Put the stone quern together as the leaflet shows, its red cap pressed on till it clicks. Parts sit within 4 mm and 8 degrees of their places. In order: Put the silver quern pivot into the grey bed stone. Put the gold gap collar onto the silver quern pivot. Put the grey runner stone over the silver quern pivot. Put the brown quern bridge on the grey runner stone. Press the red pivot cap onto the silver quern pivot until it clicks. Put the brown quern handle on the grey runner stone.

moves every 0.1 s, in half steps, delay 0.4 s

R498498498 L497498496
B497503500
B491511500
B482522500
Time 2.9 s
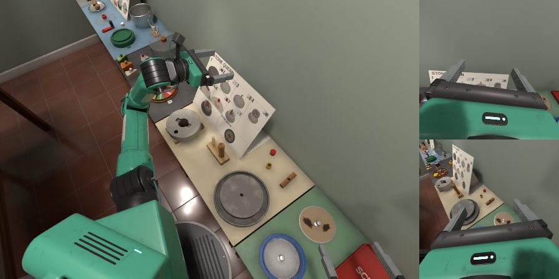C561 R572646258500545589600495502110e560695155 L503619387585528544546502411110e408676395

B474533500
B467541500
B464545500
R500500500 B462546500
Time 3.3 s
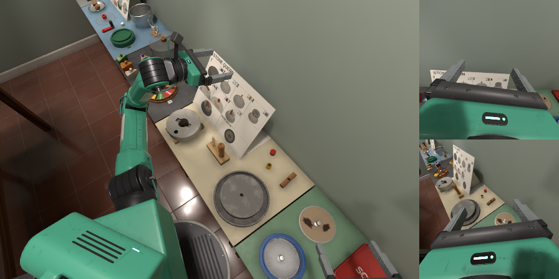C561 R570646259500545589600495502110e558695156 L500619388585529544546503411110e406676396

L502498498 B463545500
B467542500
B472535500
B479526500
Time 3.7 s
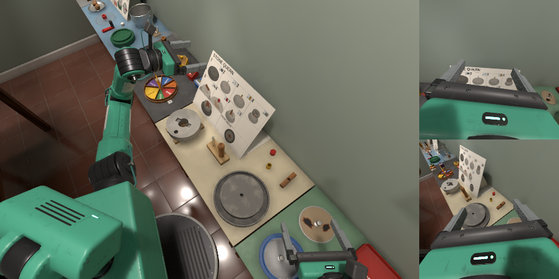C561 R549646272501545589600495502110e540695167 L480619401585528544546502411110e389676407

B488515500
hold
hold
hold
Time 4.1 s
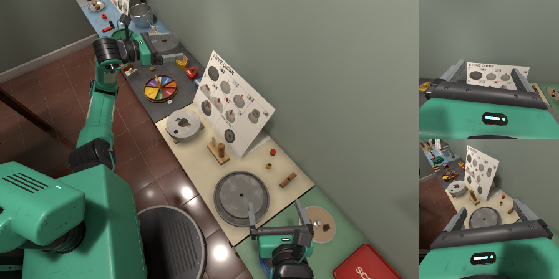C561 R530646285501545589600495502110e518695181 L460619414585528544545502411110e366676421

hold
hold
hold
hold
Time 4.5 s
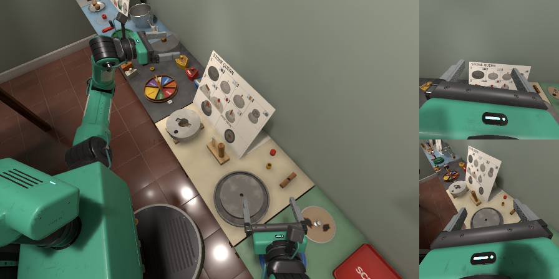C561 R530646284500545589600495502110e516695182 L460619413585529544545503411110e365675422

hold
hold
hold
hold
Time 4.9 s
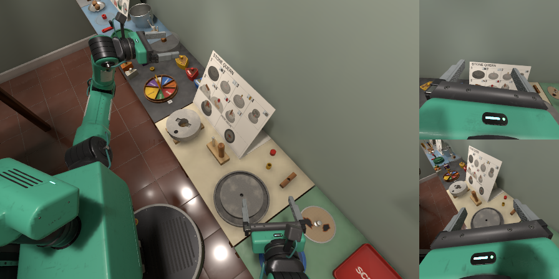C561 R529646285501545589600495502110e517695182 L459619414585528544546502411110e365676422

L503500495500502500500
L509502490502504502500
L518506485505506503500
L525512480505510505500e504490501
L532516474505514507500e507492503
L538522470506516509500e507492505
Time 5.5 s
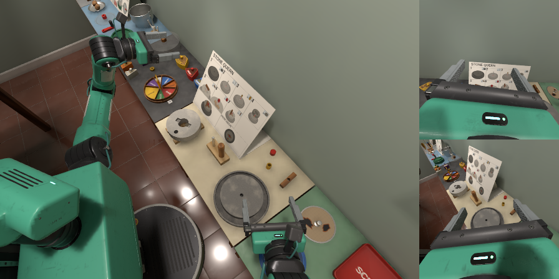C561 R529646285501545589600495502110e517695182 L460619414585528543545502411110e365676422

L543526465508520509500e507486503
L546532460508522509500e507488503
L548538458508524511500e507486503
L549544453508526513500e507486505
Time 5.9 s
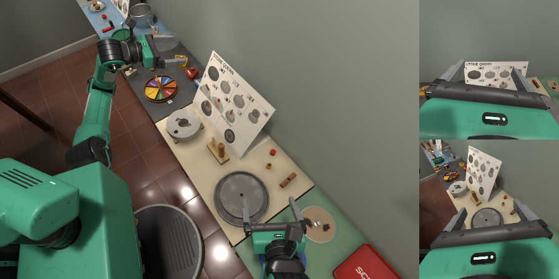C561 R529646285501545589600495502110e517695182 L468624409588532536536509407110e366674422

L547550452506526513500e507486505
L545558450506526511500e504480501
L542562448506528511500e502480502
L538568449504528512500e502480502
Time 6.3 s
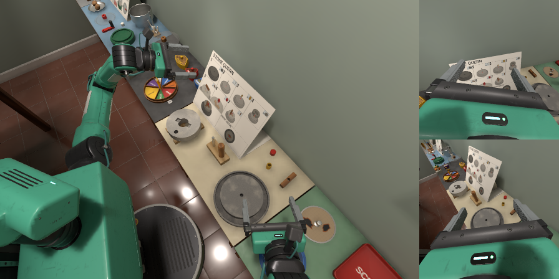C561 R529646285501545589600495502110e517695182 L477631401590537525521515403110e367671423

L532572450502528512500e502482502
L525576453502528512500e500482500
L519578456500526512500e496484503
L514578459498524511500e500482500
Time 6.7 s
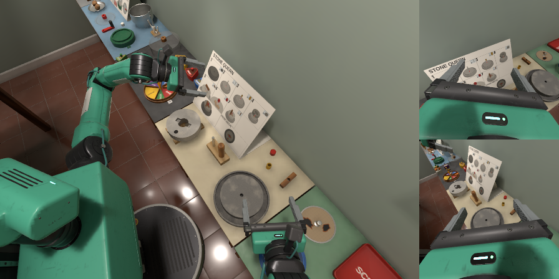C561 R529646285501545589600495502110e517695182 L487644391589544509500521402110e368667424

L508578462495522509500e498488500
L501578467495520509500e498490498
L495576472495516509500e494492501
L492572475493514507500e494488501
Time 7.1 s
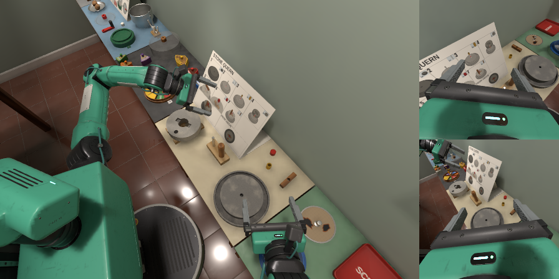C561 R529646285501545589600495502110e517695182 L493661382585552492479520404110e367663424

L488566478491512506500e492490499
L487564482491510506500e492494501
L486560486493508505500e494496501
L484552488492506503500e491496497
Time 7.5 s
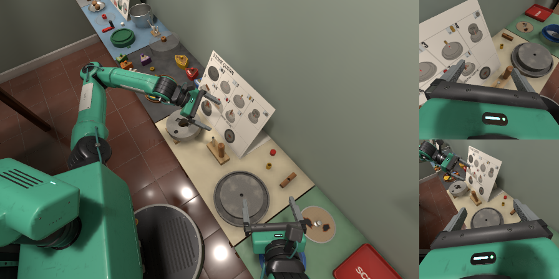C561 R529646285501545589600495502110e517695182 L493678375580557479465515407110e366660424

L482548491492504503500e491498497
L483542493494504503500e492498499
L483536495494502503500
L485530494494502501500
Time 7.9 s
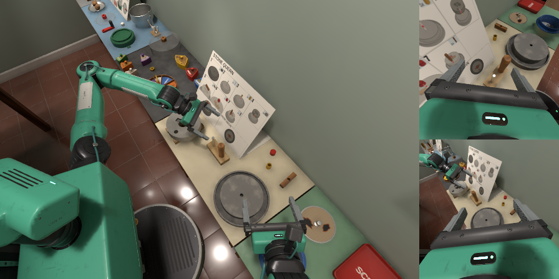C561 R529646285501545589600495502110e517695182 L491692372576558470458507409110e363658423

L487524494
L491516497498500500500
L493510497498500502500
L495506497
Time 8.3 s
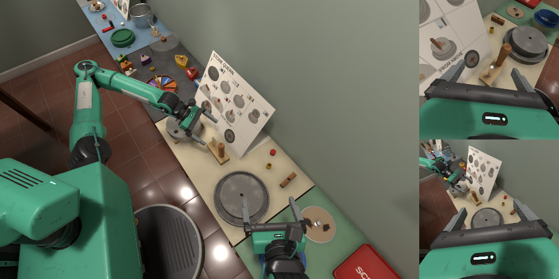C561 R529646285501545589600495502110e517695182 L487701371574558466456502410110e361656423

hold
hold
L498498498
hold
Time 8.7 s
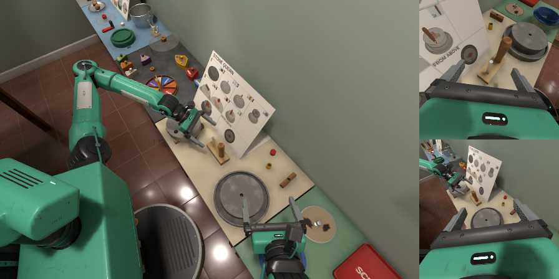C561 R529646285501545589600495502110e517695182 L486704370573558464456500410110e360656422

hold
L497496496
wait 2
L498500498500500500460
L501506496500500498460
L507512491500500498460
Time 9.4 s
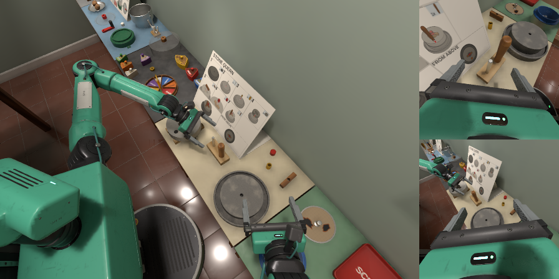C561 R529646285501545589600495502110e517695182 L486704370573558464456500410110e360656422

L514516488498500500460
L520518485500500500460
L522518486500500500478
L520516487
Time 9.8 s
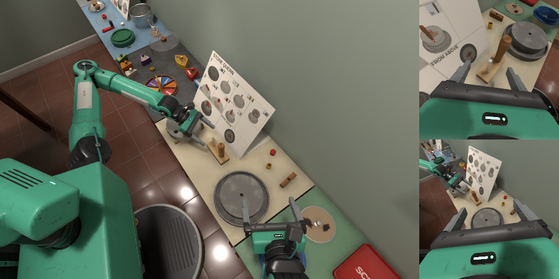C561 R529646285501545589600495502110e517695182 L486706370574557464456500410074e360656422

L516512489
L513508492
hold
L499500496
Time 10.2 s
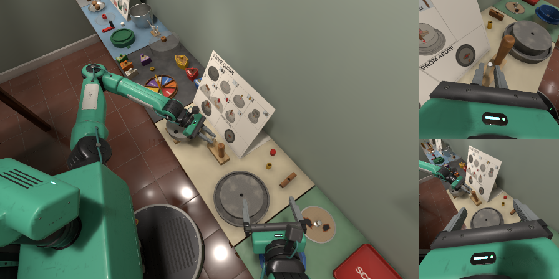C561 R529646285501545589600495502110e517695182 L490710367573557463456499410024e365662424

hold
L499498496500500500476
L500498498
hold
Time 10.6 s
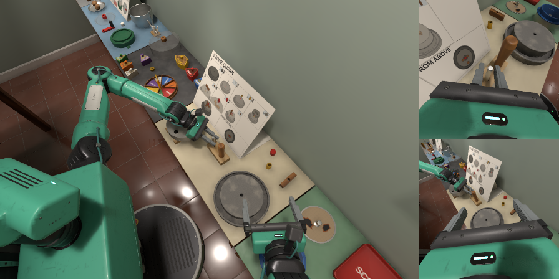C561 R529646285501545589600495502110e517695182 L493712366574557463456499410024e368666424

hold
hold
hold
L498484498
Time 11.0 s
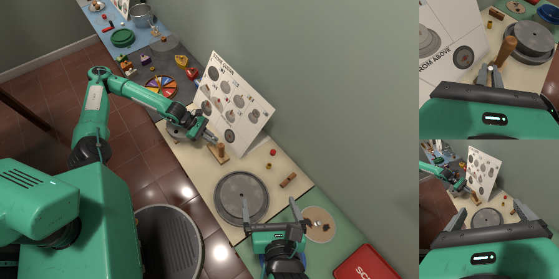C561 R529646285501545589600495502110e517695182 L493712366573557463456499410011e369666424

L498468498
L497452496
L497442496
L497426494
L498412490500502500500
L496404478500504500500
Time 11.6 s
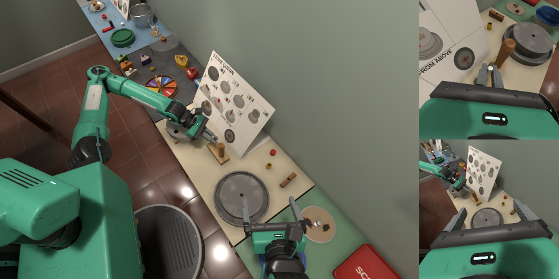C561 R529646285501545589600495502110e517695182 L493707366573557463456499410011e368664424

L498406466500504498500
L502420449500504498500
L507442434500504500500
L517468420500504500500e592540505
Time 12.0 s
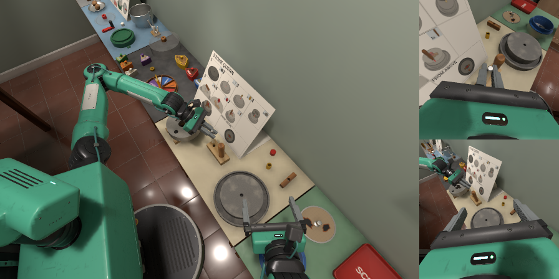C561 R529646285501545589600495502110e517695182 L493694365573557463456499410011e368662424

L526488409500506500500e613544498
L533508403500506500500
L538522400500506498500
L541532404500506498500
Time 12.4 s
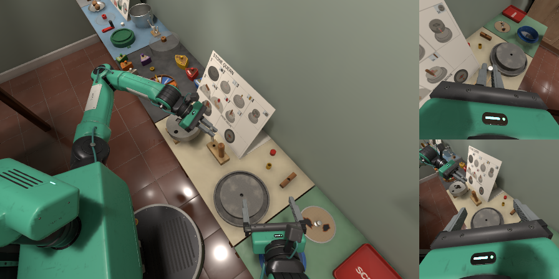C561 R529646285501545589600495502110e517695182 L493677355572557461453499412011e377666425

L544536410500506500500
L547540413500506500500
L549544415e595548448
L548544423500502500500e583542448
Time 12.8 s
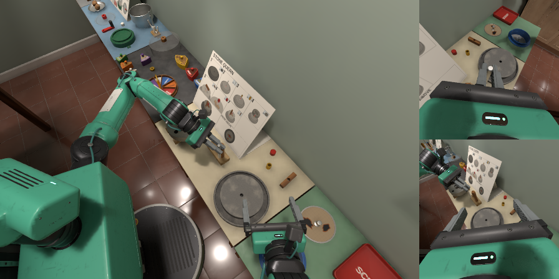C561 R529646285501545589600495502110e517695182 L501679335570557458449500414011e402676423

L544540432500502500500e569538450
L533532452
L519520470
L510510486
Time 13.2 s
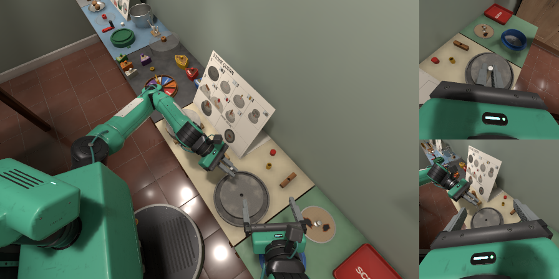C561 R529646285501545589600495502110e517695182 L511688317569557455446500416011e425688414

L503504493
hold
hold
hold
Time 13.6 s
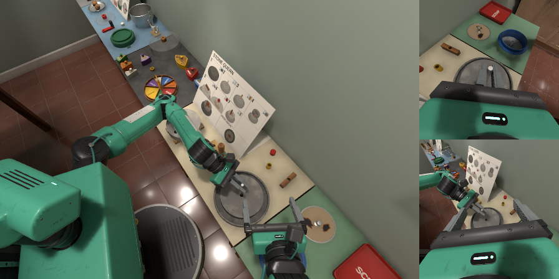C561 R529646285501545589600495502110e517695182 L519695306568557455445499417011e436694405

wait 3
L500504500
L500508500
L498508500
L498506500502500498500
L498506500
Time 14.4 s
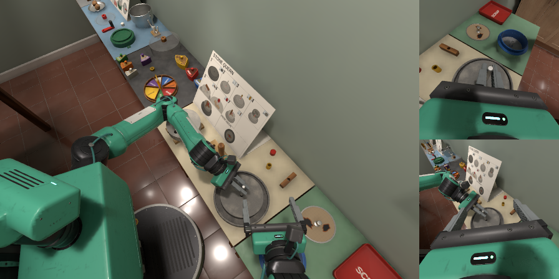C561 R529646285501545589600495502110e517695182 L520696305568557455445500417011e437695405

L498510498
L498514498
L498516500
L498520500
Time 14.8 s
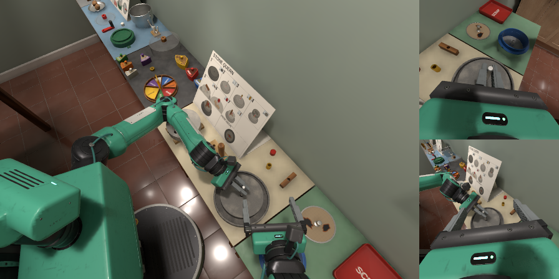C561 R529646285500545589600495502110e517695182 L520697305569557455445500417011e436696404

L500524500
L498526500
L496498503
hold
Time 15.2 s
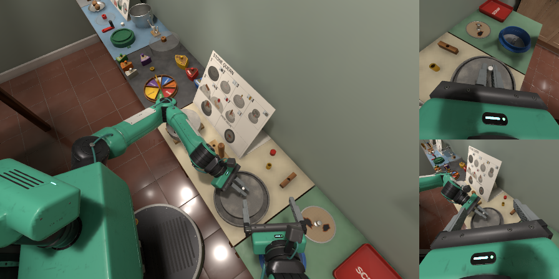C561 R529646285500545589600495502110e517695182 L520701305569557455445501417011e435698404

hold
hold
hold
L496498503
